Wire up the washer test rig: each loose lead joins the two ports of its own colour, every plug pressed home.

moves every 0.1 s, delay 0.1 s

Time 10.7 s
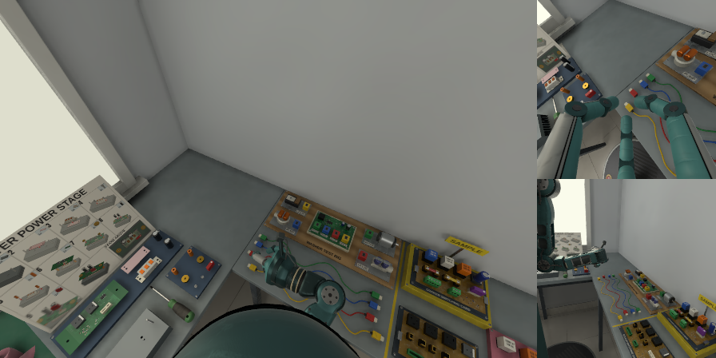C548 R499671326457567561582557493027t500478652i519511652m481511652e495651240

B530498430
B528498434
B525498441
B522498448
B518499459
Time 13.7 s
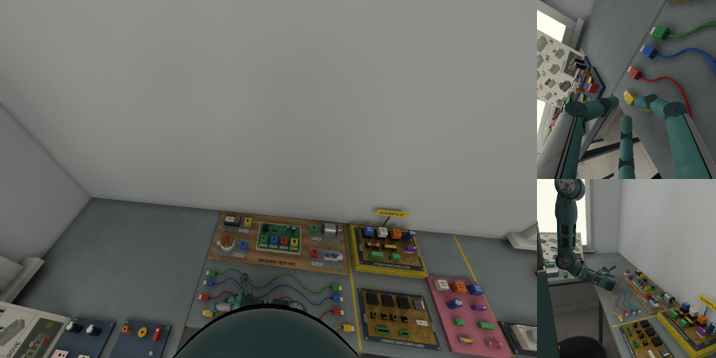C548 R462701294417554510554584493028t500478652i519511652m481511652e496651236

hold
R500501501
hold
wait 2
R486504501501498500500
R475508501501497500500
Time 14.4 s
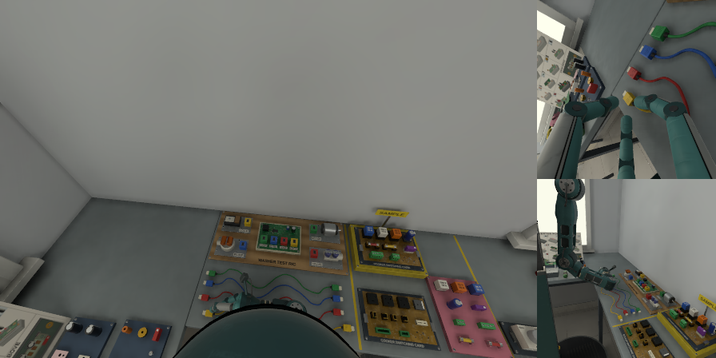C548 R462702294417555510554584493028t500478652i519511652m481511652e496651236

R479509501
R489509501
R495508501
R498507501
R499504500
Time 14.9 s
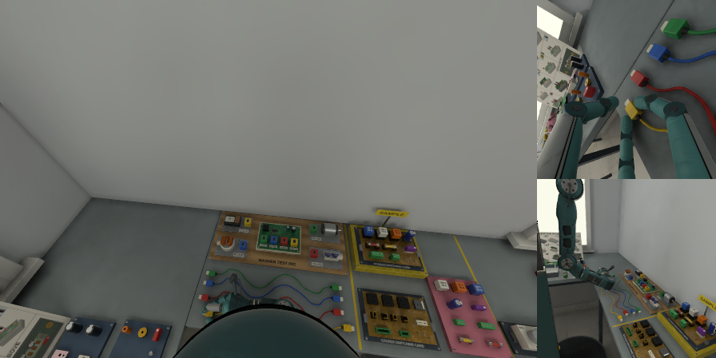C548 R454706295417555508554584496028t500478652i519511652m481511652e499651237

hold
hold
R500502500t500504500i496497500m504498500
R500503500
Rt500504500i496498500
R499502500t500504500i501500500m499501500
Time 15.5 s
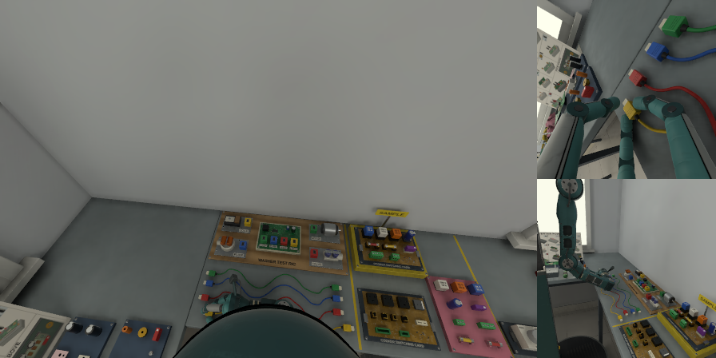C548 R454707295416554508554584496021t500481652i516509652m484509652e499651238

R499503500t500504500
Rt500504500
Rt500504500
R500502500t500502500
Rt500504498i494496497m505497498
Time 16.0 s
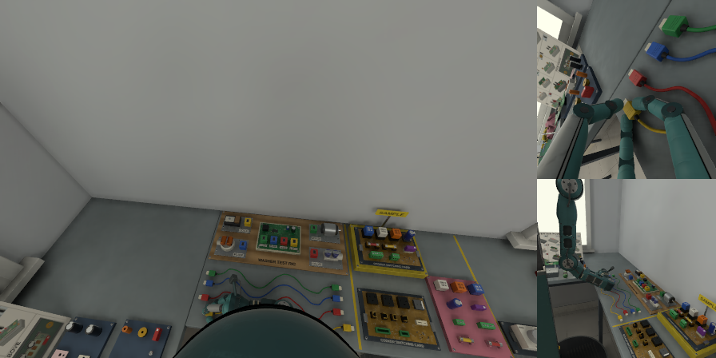C548 R454707295416554508554584496017t500487652i516509652m484509651e499651239

Rt500510494i485491492m514492493
Rt500516490i476486485m523487486
Rt500514491i475486484m524486484
R499500501t500508495
R500492503t500505497i476486484
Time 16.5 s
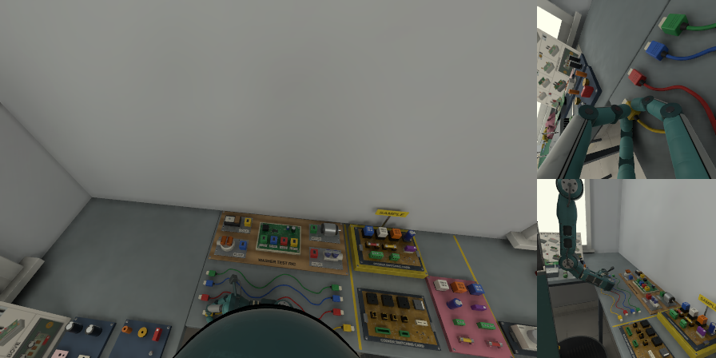C548 R454708295416554508554584495006t500498646i514508651m486508651e499651239

R501482505501499499500
R502474507508496495500
R502468508516493490500i475486483m524487484
R504466510520491487500i475487483m524487484
R506466511520490485500i475487483
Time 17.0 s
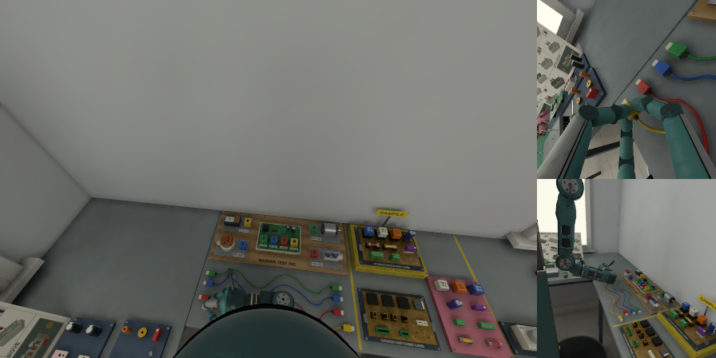C548 R455698298421560510561579508006t500499646i514508651m486508651e498651234

R509467514520489484500m524487484
R513469515519489482500i475487483m524487483
R520475517515490480500t500504498i475487483m524487484
R527482520512492477500i475487483m524487484
R534490524508500476500i475487483m524488484
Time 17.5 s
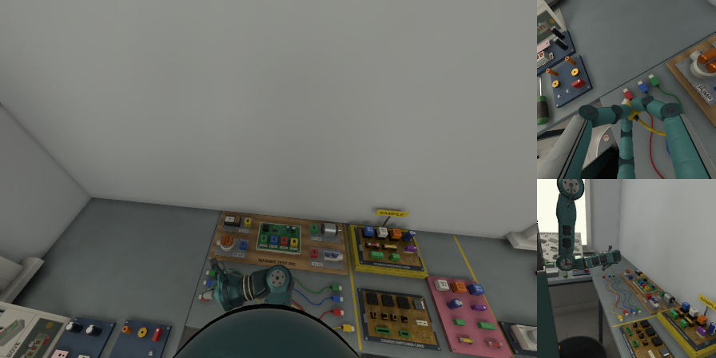C548 R462682306441578520577546544006t500499646i514508651m486508651e500651236

R539496527505509476500i475487483m525488484
R541499530503514476500i475487483m525488484
R541500531501515476500i474487483m525488484
R541500534499516476500i474488483m525488484
R541500536498517477500i474488483m525488484
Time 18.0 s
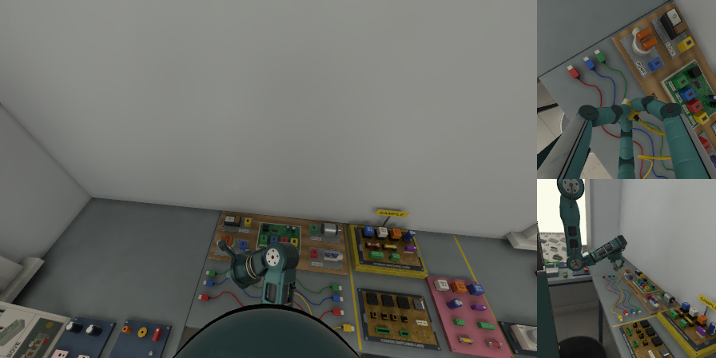C548 R484679321484594532594504534006t500498646i514508651m486508651e501652248

R541500537497518478500i474488483m525488484
R542500538495519479500i474488483m525488484
R542500539492519480500i474488483m525488483
R541501539490519482500i474488483m525488483
R537503536487516484500t500503498i474488483m525489483
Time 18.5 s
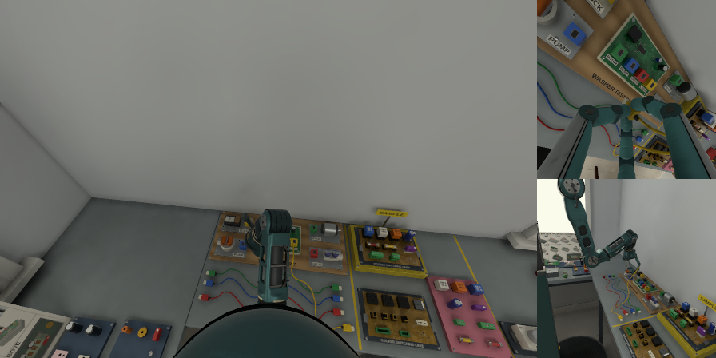C548 R508679340531593520594467504006t500498646i514508651m486508651e503649270

R532506530485513487500i474488482m525489483
R524515522489511490500i474488482m525489483
R515525514495508492500i474488482m525489483
R508528506499504495500i474489482m526489483
R503524502i473489482m526489483
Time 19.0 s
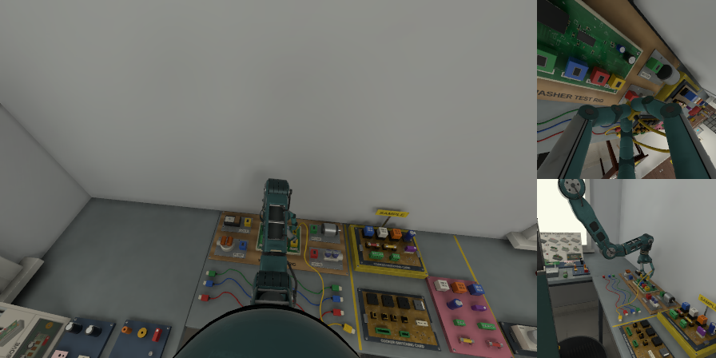C548 R524685353553584491584446491006t500498646i514508651m486508651e504639291

R500515500i473489482m526489483
Ri474489483m526489483
Ri474489483m526489483
R500500500i474489483m526489483
Ri473489483m526489483
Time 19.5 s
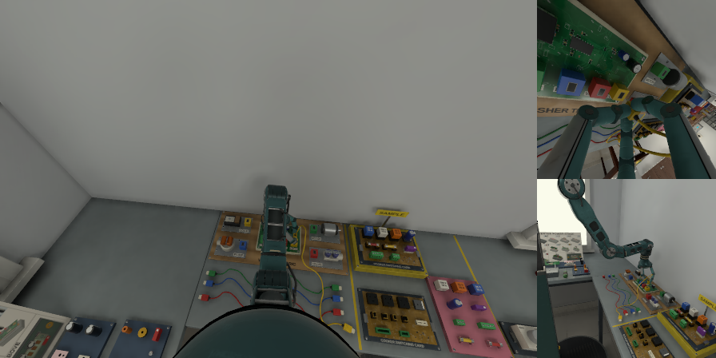C548 R524692354554584491583445490006t500498646i514508651m486508651e504639292

Rt500505497i470488479m529488480
R500502500501501501500t500507496i469486477m531487478
R501505500i468486477m531486477
R501506499501500501500i468486476m531486477
R500506500i468486476m531486477
R500505500i468486476m532486476
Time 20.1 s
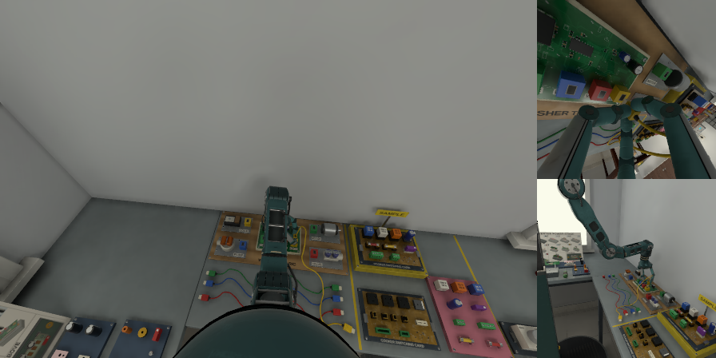C548 R525694354553584492584446489006t500499646i514508651m486508651e504640291

R500505500i468486476m532486476
R500505499i468486476m532486476
R501505499t500506497i467486476m532486477
R501506499i467486476m532486476
R501507499t500505497i467486476m532486476
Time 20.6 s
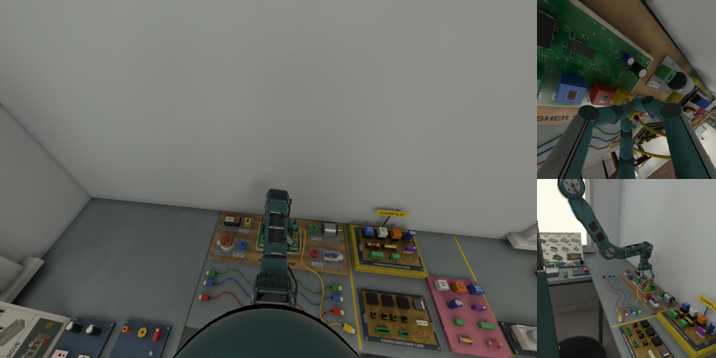C548 R525696354553584492584446489006t500499646i514508651m486508651e504640291

R501508498i467486476m532486476
R501509498i467486475m532487476
R502510498i467486475m532487476
R502512497t500504498i468487477m531487478
Rt500510493i472484479m528484480
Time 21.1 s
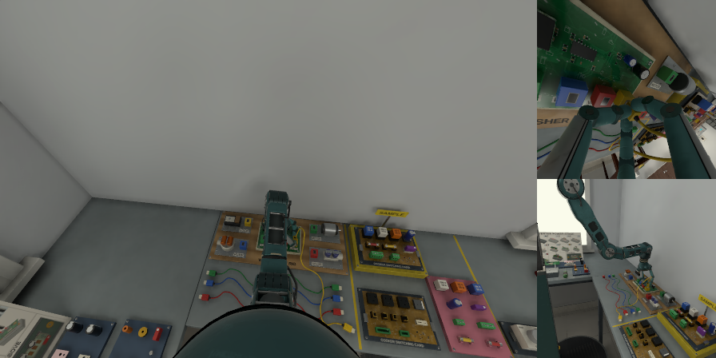C548 R525697355554584493583446488005t500499645i514508650m486508650e504640291

hold
hold
hold
R503512497
R503513497
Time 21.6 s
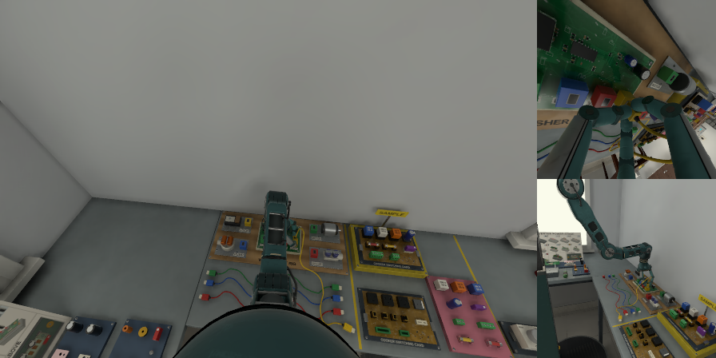C548 R525698355554584493583446488005t500500645i514508650m486508650e504640291

hold
hold
hold
R502505498t500507496i477487486m522488486
R502501500t500502498i492495496m508495496
R502499500t500500499i500500501m500500501
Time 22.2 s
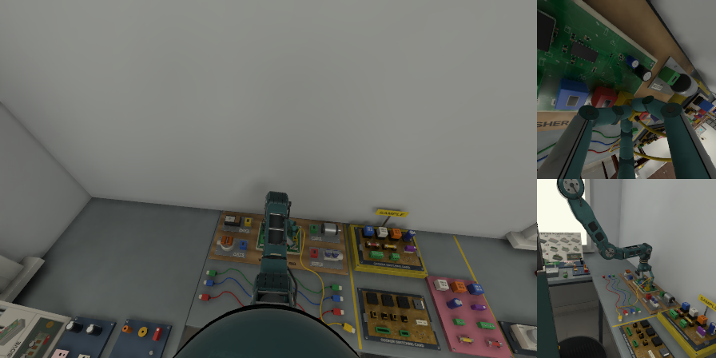C548 R525698354554584493583446489006t500500645i514508651m486508650e504640291

R503498500t500499500i501500500m499500500
R503494499t500499500i501501500m499500500
R504488499t500498500i502501499m499501499
R503483500t500498499i502501499m498501499
R501478500
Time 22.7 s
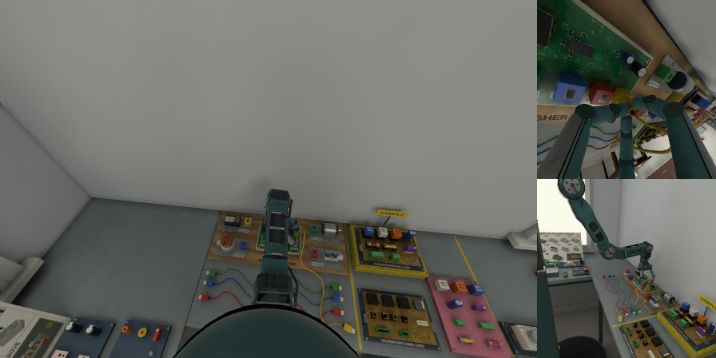C548 R526695354553584492584447489013t500494647i517510651m484509651e505640290

R498470498499498502500i501500500m499500500
R493466495500496505500t500491504i500500501m500500501
R484472488505493507500t500487506m499500502
R475483479511490510500t500487506i501500502
R465492471513486514500t500491504m499501501
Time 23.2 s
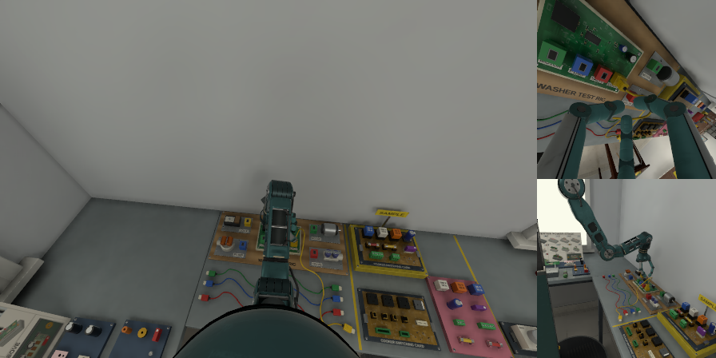C548 R521680350546589501589454493021t500485649i518510651m482510652e505641288

R459497466513484518500t500495502
R456500464510482520500t500497501
R456501466507482522500
R457501468505483524500
R457501468503484525500
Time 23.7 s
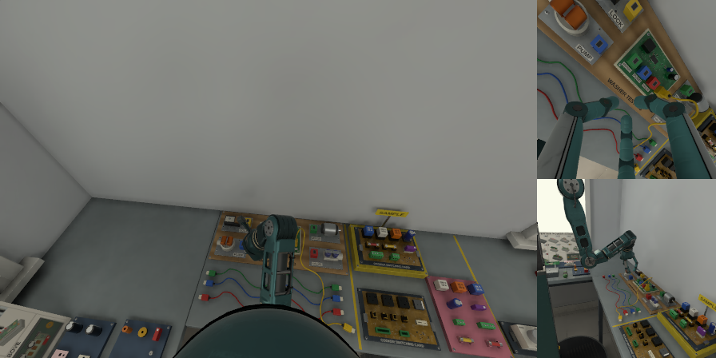C548 R497679334508596528598487516027t500478652i519511653m481511652e503650263

R457501469501484525500
R458501471499486526500
R460502474498492527500
R462503476498498528500
R463506478495502528500
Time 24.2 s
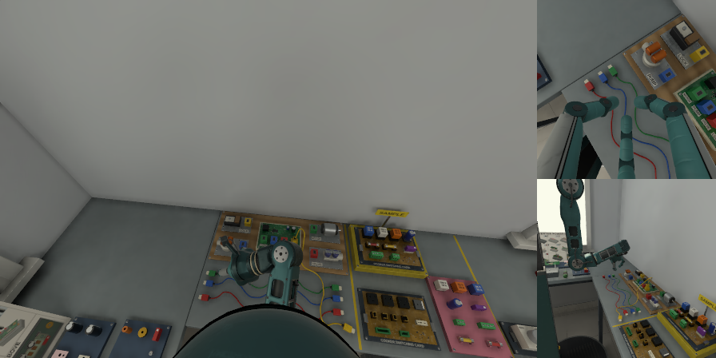C548 R473679319458587527588532537027t500478652i519511653m481511652e501652248

R467511480491506527500
R474520483487508524500
R483529486483509522500
R490534489480509520500
R494535491480508517500
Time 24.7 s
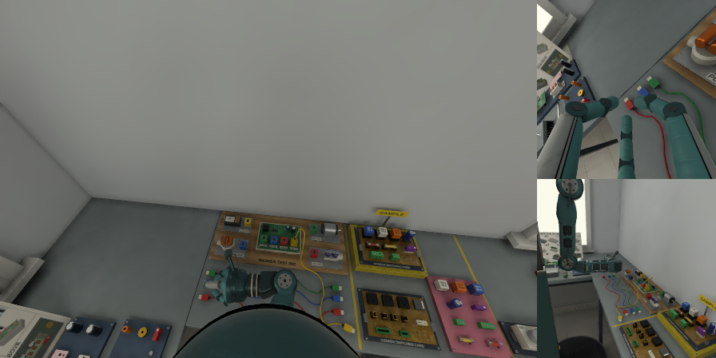C548 R458689309425564518566574514027t500478652i519511653m481511652e499651238

R496532492484506512500
R498527493490504507500
R499516496495502502500
hold
R500500499
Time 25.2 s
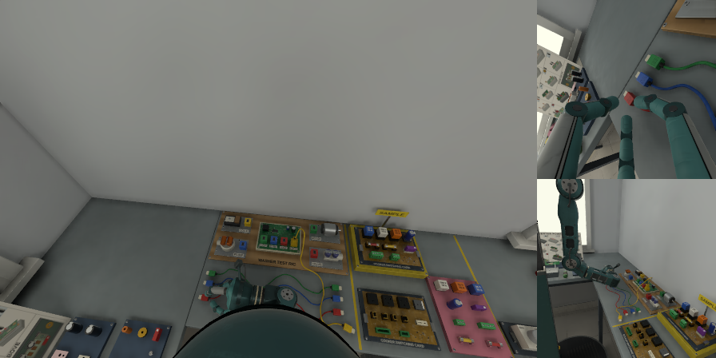C548 R457701306417554512554584492027t500478652i519511653m481511652e500651242

R500500499500500500500
hold
hold
R487504502500499500500
R476508503
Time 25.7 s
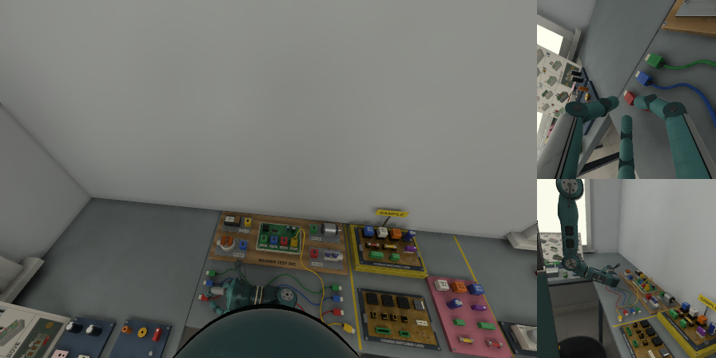C548 R456702306417554512554584492027t500478652i519511653m481511652e500651242

R479509503500499500500
R489509502
R495509501
R498507500
R499504500
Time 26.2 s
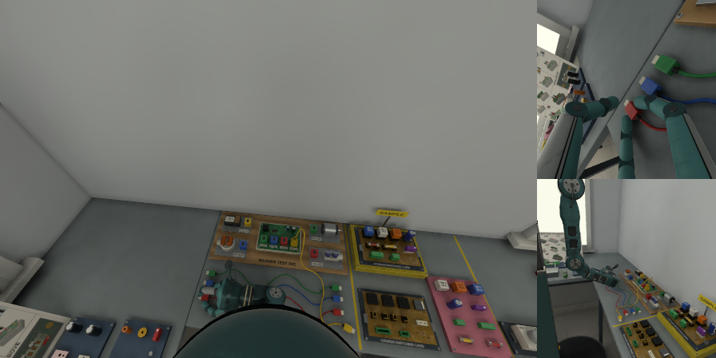C548 R448707307417554511554584493027t500478652i519511653m481511652e501652245

hold
hold
R500502499t500503500i497498500m502499500
Rt500505500i495497500m504498500
R500502500
Rt500505500i499500500m499500500
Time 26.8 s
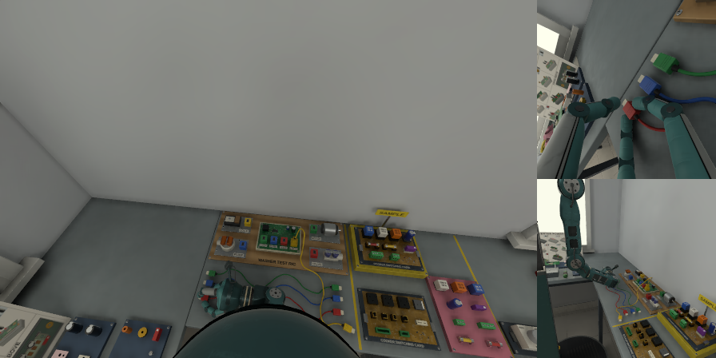C548 R448707307417554511554584493021t500482652i516509653m484509652e501652246

Rt500505500
R500502500t500505500m499501500
R500502500t500503500i499499499
Rt500504497i492495496m506496497
Rt500510494i483490491m515491492
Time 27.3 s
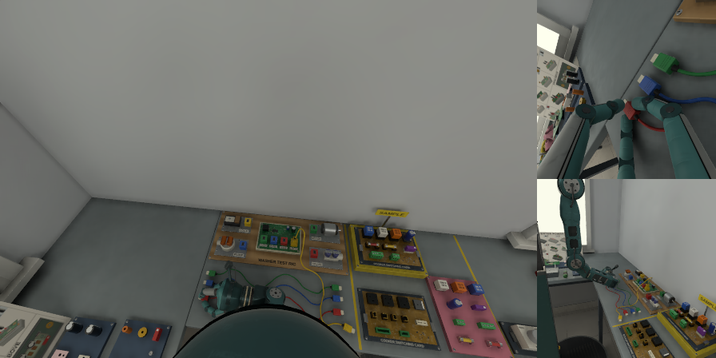C548 R448707307417554511553584493016t500488652i516509653m484509652e501652246

Rt500516490i475485484m523487486
Rt500514491i474485482m524486484
Rt500508495m524486484
R500499501t500505497
R500492502i474485482
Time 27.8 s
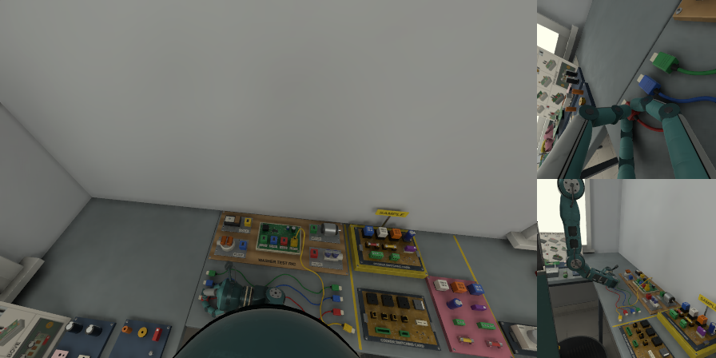C548 R448708307417554511554584492006t500499645i513508652m485509651e501652246

R500482504501499499500m525486484
R501473505507498496500i474486482
R503467506513496493500i474486482
R505463508518493489500i474486482m525486483
R508462510520492486500i474486482m525486483
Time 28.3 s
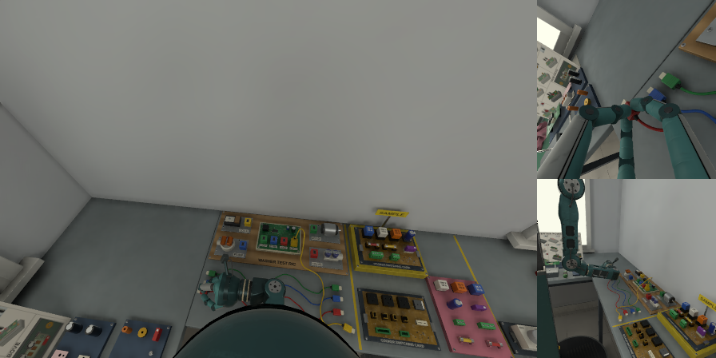C548 R449695309421559515561579506006t500499646i513508652m485509651e501651241

R512465512520492483500t500504497i474486481m525487483
R516470515518492481500i474486481m525487483
R523477518514491478500i474486482m526487484
R529486519510492476500t500504498i474487482m526487483
R532493522505493474500i474487482m525487483
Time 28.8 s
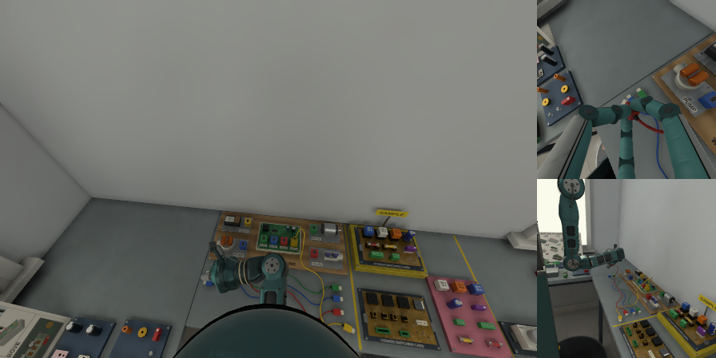C548 R459680317443578525580546538006t500499645i513508652m485509651e501652242

R533497523502495473500i474487482m526487483
R533499524500501474500i473487482m526487483
R534500524499507475500i473487482m526487483
R534499525499512476500i473487482m526487483
R535499527499516477500i473487482m526487483
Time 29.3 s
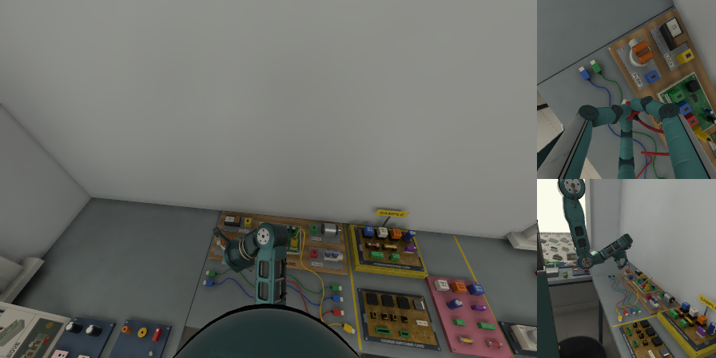C548 R479679329485595526593504537006t500499646i513508652m485509651e502651259

R536500528498518478500i473487482m526488483
R536500529496518479500i473488482m526488483
R535500530494518479500t500503498i473488482m526488483
R535501531492519480500i473488482m527488483
R535502530490518482500i473488481m527488482
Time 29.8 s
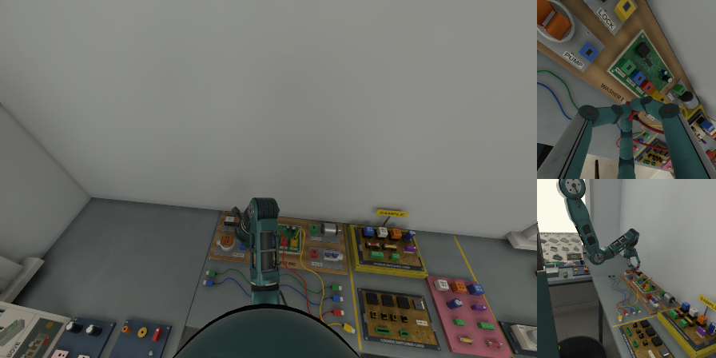C548 R499679345531594515594468507006t500499646i513508652m485509651e500647275

R533504528490516483500i473488482m527488483
R526514521494514486500i473488482m526488483
R518525515500511489500i473488482m527488483
R510528507502506493500i473488481m527488482
R504525502i473488482m527488483
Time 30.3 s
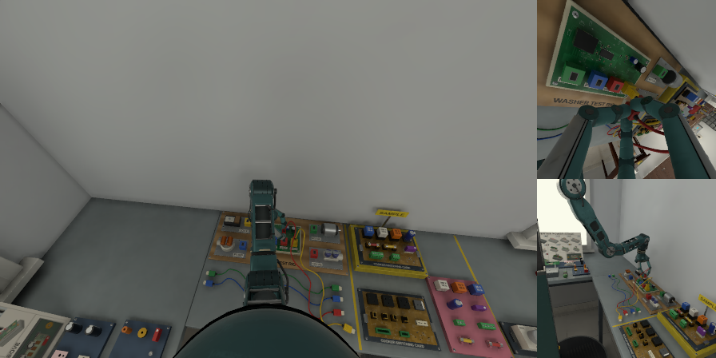C548 R514686355555583493582444488006t500499646i513508652m485509651e499639291

R501515500i473488482m527488483
R500506500i472489482m527489483
Rt500503499i472489482m527489483
Ri472489482m527489483
Ri472489481m527489482
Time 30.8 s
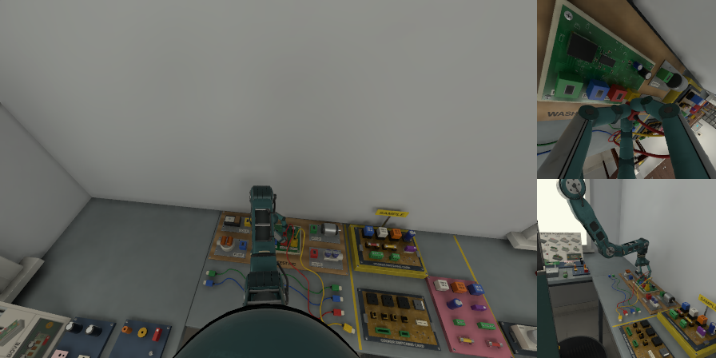C548 R515692356556583494582444487006t500498646i513508652m485509651e499639291

Ri472489481m528489482
R499500499i472489481m528489482
Ri472489481m527489482
Ri472489481m527489482
Rt500502498i472489481m528489482
Ri472489481m528489482
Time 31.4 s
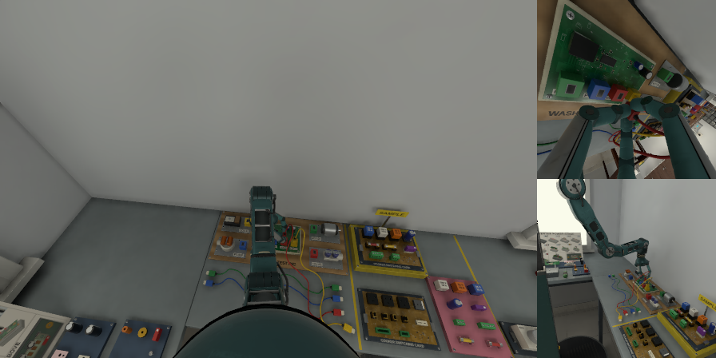C548 R515692356556583494582444487006t500498646i513508652m485509651e499640291

Ri472489481m527489482
R500501500t500506497i468486476m532486477
R500503500501500499500i467486475m533486476
R500505500502500499500i466486475m533486476
R500506500i466486474m533486475
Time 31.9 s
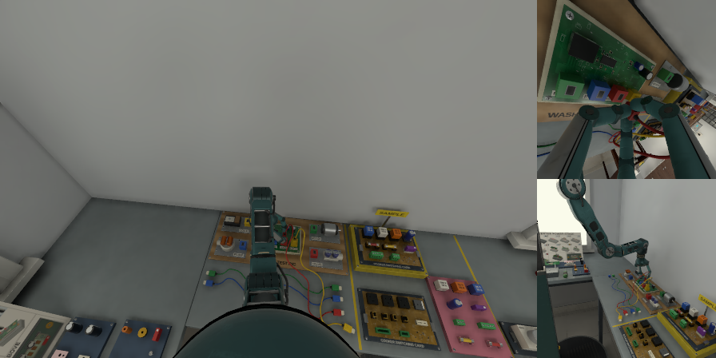C548 R515693356557582495581443487006t500499646i513508651m485508651e499640291

R500506500i466486474m533486475
R500505500i466486474m533486475
R500505500i466486474m533486476
R500505500i466486474m533486476
R501505499i466486474m533486476
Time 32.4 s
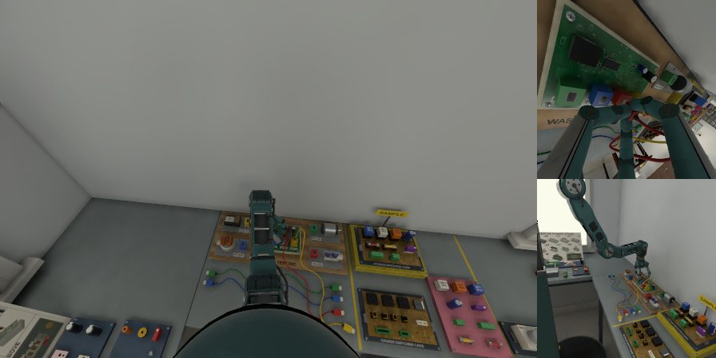C548 R515696356557582495581443486006t500499646i513508651m485508651e499640290

R501505499t500505497i466486474m533486476
R501506499i466486474m533486476
R501507499i466486474m533486475
R502508498t500504498i466486475m533486476
R502509498i466487475m533487477
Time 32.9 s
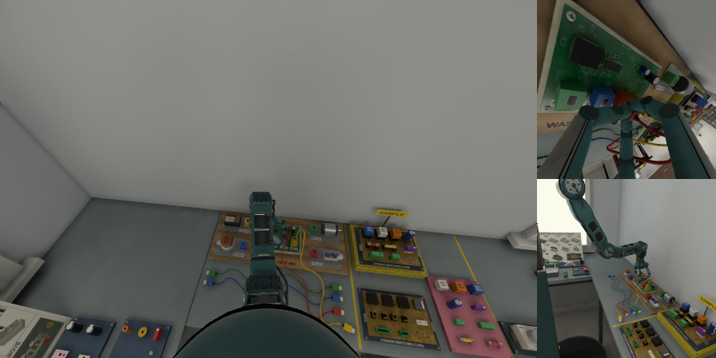C548 R515697356557582496581443486005t500499646i513508651m485508650e499640290

R502510498i466487475m533487477
R503512497i466487475m533487477
R503513497t500510493i470483477m529483479
hold
R503509497
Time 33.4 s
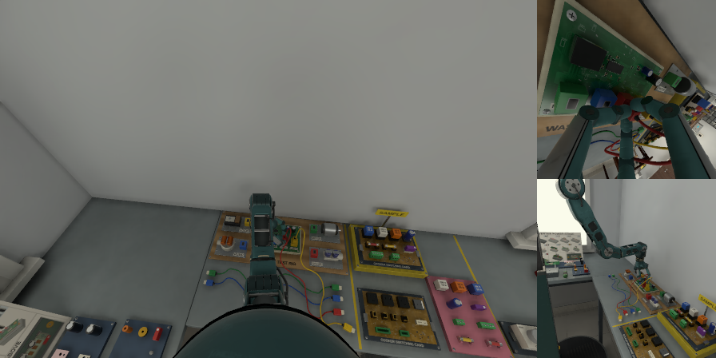C548 R515699356557582496581443486005t500500645i513508651m485508650e500640290

hold
hold
R502504498t500507496i478487486m521488487
R502500499t500502499i493496497m507496497
R502499500t500499500i501500500m499500500
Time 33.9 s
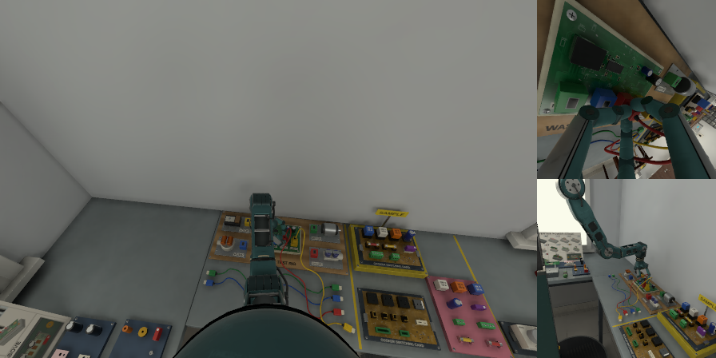C548 R515698356557582496581443486006t500500645i513508652m485509651e499640290

R502498500t500499500
R503493499t500498500i501501500m499500500
R504488499t500498500i501501500m499501500
R503483499t500491501i503502499m496502500
R501479499t500486503i504503499m495503500
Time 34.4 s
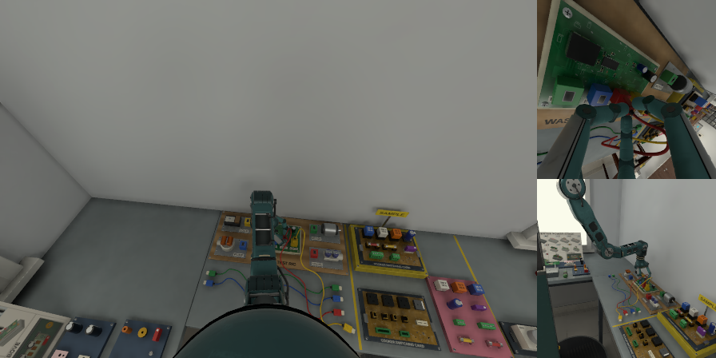C548 R516695355557582496581443486013t500494647i516509652m483510651e500640289

R498471498499498503500t500483505i503502501m496502501
R493466495499495506500t500490504m499500501
R482472486502490511500i500500501m502499501
R472482477505485516500
R467492472507483519500t500500501
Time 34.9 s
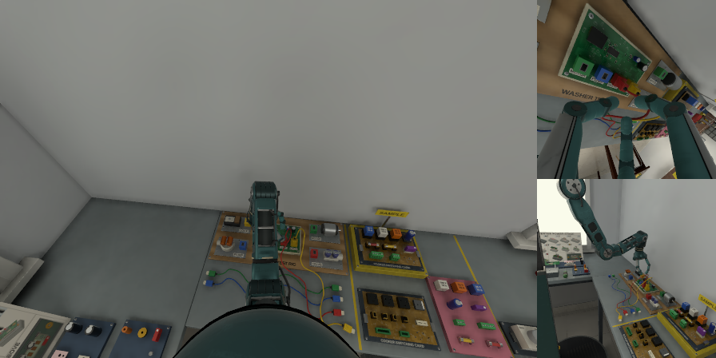C548 R510680351546589503589454495029t500478652i519511653m480512652e500641287

R466498472508483520500
R465501472508483522500
R466501474506483523500
R466501475504483524500
R467501475502485525500t500499500
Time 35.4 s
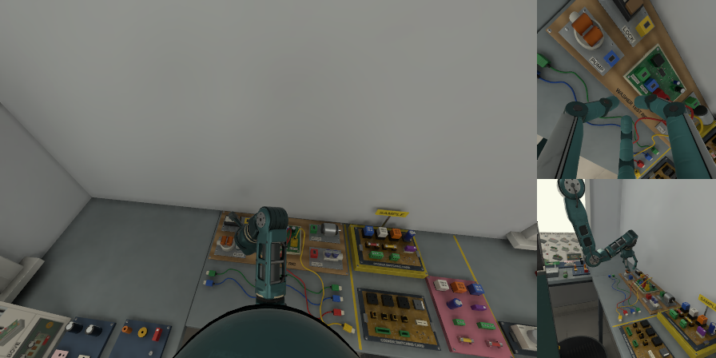C548 R490679338504597525597491521028t500478653i519511653m481511652e502649269

R468501476503492526500
R470501478504499527500
R471501479504505528500
R472502480502508528500
R472506481498509527500
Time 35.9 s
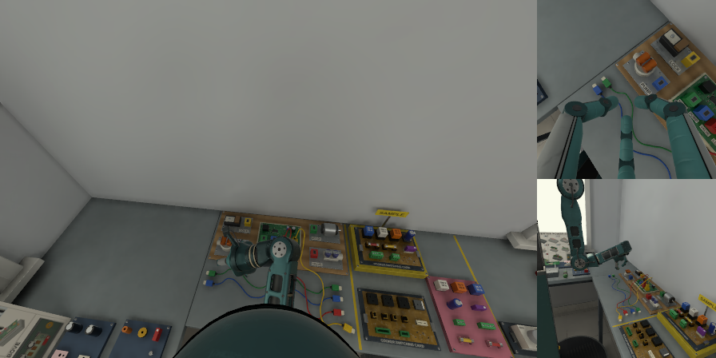C548 R472679326457584532589535528028t500477653i519511653m481511652e502652251

R474512483494510526500
R479520486489510524500
R485527488486510523500
R490533490484510521500
R494536492483509519500
